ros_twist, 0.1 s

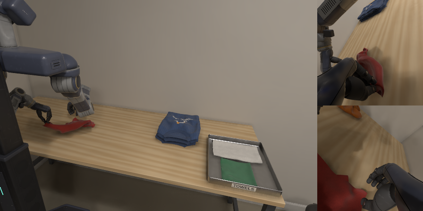R 521 131 67, 0 1 -100, 12 99 1, 36, tips 15 21 124, 21 73 125, 4 73 125, -13 73 122, -28 75 109. L 297 169 108, 3 -6 -100, -61 79 -6, 0, tips 15 -39 125, 21 -51 126, 5 -44 124, -12 -47 122, -27 -49 110. Base. Camera -624 -799 734, 90 20 -40, 24 -97 4

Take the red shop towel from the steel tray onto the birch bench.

right_twist: {linear: {x: 0.005, y: 0.005, z: -0.006}, angular: {x: 0.00, y: 0.00, z: 0.00}}
right_gripper: {position: 0.036}
right_thumb: {thumb_x: 0.000, thumb_y: 0.000, thumb_z: 0.000}
right_index: {index_x: 0.000, index_y: 0.000, index_z: 0.000}
right_middle: {middle_x: 0.000, middle_y: 0.000, middle_z: 0.000}
right_ring: {ring_x: 0.000, ring_y: 0.000, ring_z: 0.000}
right_little: {little_x: 0.000, little_y: 0.000, little_z: 0.000}
left_twist: {linear: {x: 0.000, y: 0.000, z: 0.000}, angular: {x: 0.00, y: 0.00, z: 0.00}}
left_gripper: {position: 0.000}
left_thumb: {thumb_x: 0.000, thumb_y: 0.000, thumb_z: 0.000}
left_index: {index_x: 0.000, index_y: 0.000, index_z: 0.000}
left_middle: {middle_x: 0.000, middle_y: 0.000, middle_z: 0.000}
left_ring: {ring_x: 0.000, ring_y: 0.000, ring_z: 0.000}
left_little: {little_x: 0.000, little_y: 0.000, little_z: 0.000}
cmd_vel: {linear: {x: 0.000, y: 0.000}, angular: {z: 0.00}}
